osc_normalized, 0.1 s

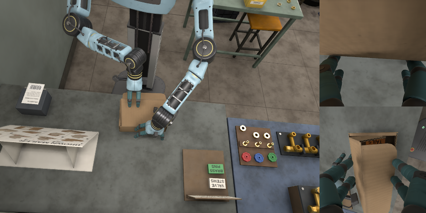R 460 79 177, 22 5 -97, -95 -23 -23, 69, tips 19 -43 131, 19 43 131, -19 43 131, -19 -43 131. L 568 188 52, 2 -17 -99, -22 96 -17, 112, tips 19 66 131, 19 -66 131, -19 -66 131, -19 66 131. Base. Camera 934 198 1062, -46 1 -89, -21 97 12

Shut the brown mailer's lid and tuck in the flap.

[0.007, 0.000, -0.027, 0.000, 0.000, 0.000, -0.24, 0.000, 0.000, 0.000, 0.000, 0.000, 0.000, 0.000, 0.000, 0.000, 0.000, 0.000, 0.000, 0.000, 0.000, 0.000, 0.000, 0.000, 0.000, -1.00, 0.000, 0.000, 0.000, 0.000, 0.000, 0.000, 0.000, 0.000, 0.000, 0.000, 0.000, 0.000, 0.000, 0.000, 0.000]
